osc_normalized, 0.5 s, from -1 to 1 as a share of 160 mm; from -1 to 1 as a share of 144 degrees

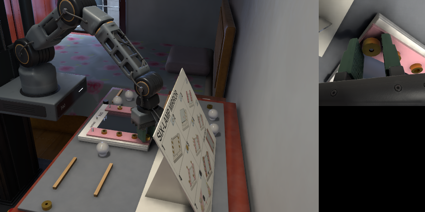R 557 -181 55, -1 0 -100, -70 -72 0, 29. Base. Camera 716 -966 599, -13 87 -47, 98 18 6

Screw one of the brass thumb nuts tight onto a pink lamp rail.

[0.002, 0.003, -0.002, 0.000, 0.000, -0.077, 0.70, 0.000, 0.000, 0.000]
